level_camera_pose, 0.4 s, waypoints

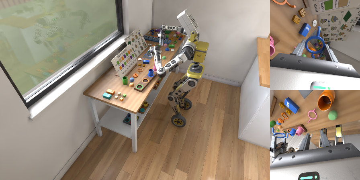R 316 998 2003, -8 85 -52, 70 42 58, 34. L 157 999 1781, -27 63 72, -18 -77 61, 63. Base. Camera 1196, -1 66 75, 100 2 0
R579750751492585448570542558034 L539750695473563572482423561063 B500500500

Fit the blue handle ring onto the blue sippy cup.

R583751752496597476571519568034 L536754677476587542448452571053
